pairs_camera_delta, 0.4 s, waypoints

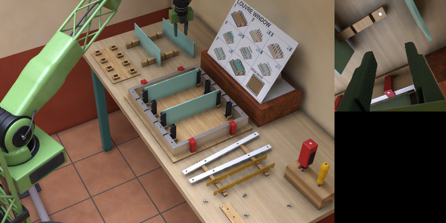R 67 -380 2375, 0 73 68, 97 -18 19, 40. Base. Camera 1493, -1 -73 -69

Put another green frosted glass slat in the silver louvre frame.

position x=-9 y=-60 z=+84 rotation rx=+0.4 ry=-12.4 rz=-11.6
